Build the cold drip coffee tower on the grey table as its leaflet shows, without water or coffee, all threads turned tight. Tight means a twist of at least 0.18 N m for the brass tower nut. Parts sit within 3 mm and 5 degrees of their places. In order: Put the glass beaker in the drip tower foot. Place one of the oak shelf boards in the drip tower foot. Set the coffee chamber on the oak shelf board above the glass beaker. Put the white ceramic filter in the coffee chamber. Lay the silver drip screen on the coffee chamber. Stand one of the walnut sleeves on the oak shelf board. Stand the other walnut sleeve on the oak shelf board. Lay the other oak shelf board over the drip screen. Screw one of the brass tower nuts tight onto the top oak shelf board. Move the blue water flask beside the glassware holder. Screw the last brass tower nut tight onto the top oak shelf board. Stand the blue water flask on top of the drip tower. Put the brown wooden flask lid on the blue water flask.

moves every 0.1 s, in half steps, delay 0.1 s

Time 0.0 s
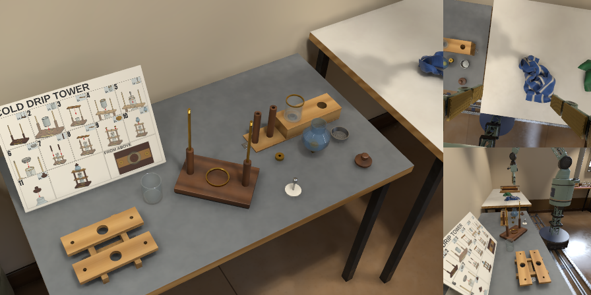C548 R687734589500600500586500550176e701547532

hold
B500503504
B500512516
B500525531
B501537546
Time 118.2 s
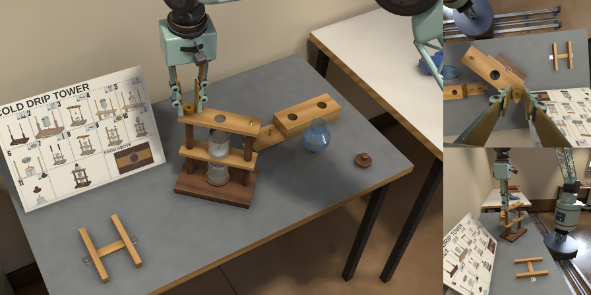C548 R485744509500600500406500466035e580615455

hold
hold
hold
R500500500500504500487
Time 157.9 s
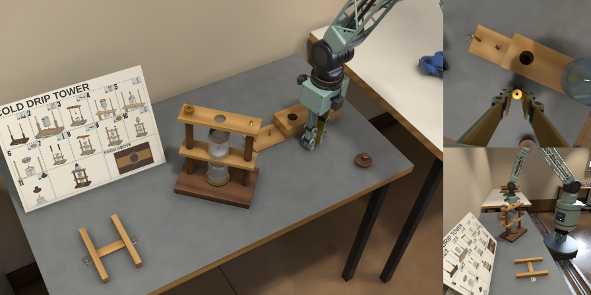C548 R578811544500600500571500571025e609622498

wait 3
R500488500
R500472500
R499444498500498500500
R496424498
R493404493500494500500
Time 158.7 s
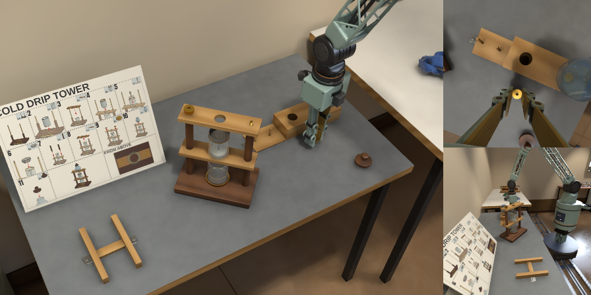C548 R578805544500600500570500571025e612618495

R485400488500488500500
R475400480499480498500
R467404474497474499500
R461414468497468499500
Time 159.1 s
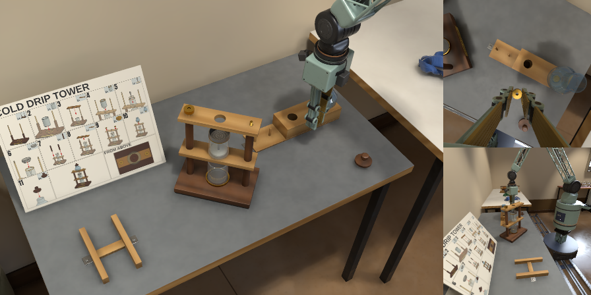C548 R575784542499600501564499577025e617606482

R459426465497464499500
R456440464497462499500
R455448462497462499500
R455456462498464501500
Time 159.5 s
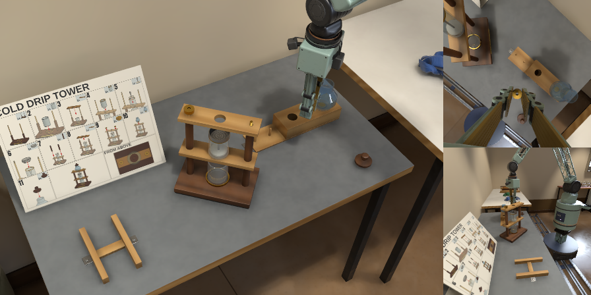C548 R566767534500600501542499591025e619598470

R456460464498464501500
R456462464498462501500
R456462464498464501500
R455462462498464501500
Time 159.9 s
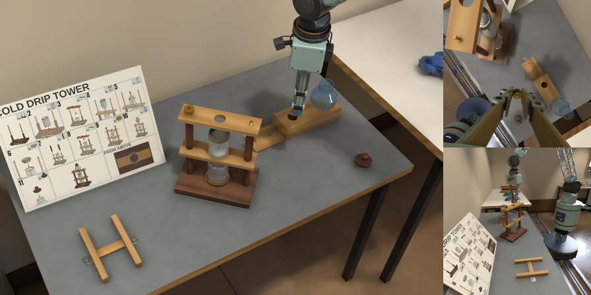C548 R557758526500600501515499599025e617595461

R455462462498464501500
R456464464498464501500
R456464464498464501500
R456462464498464501500
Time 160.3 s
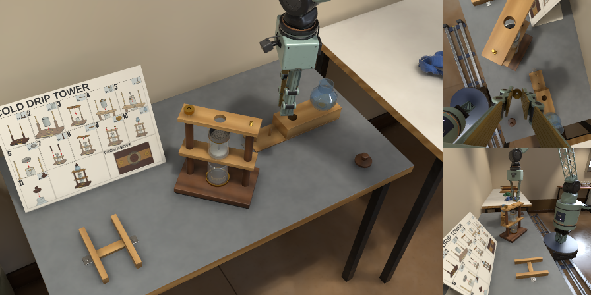C548 R547749518500600501488499599025e616593454

R456462464498464501500
R457462463498464501500
R456462464498464501500
R457462463497464499500
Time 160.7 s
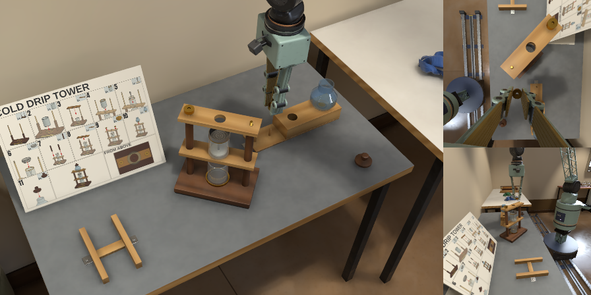C548 R538741510500600501461499592025e614591448

R456466464497464499500
R461474468498468501500
R467486474498472501500
R475508480498480501500
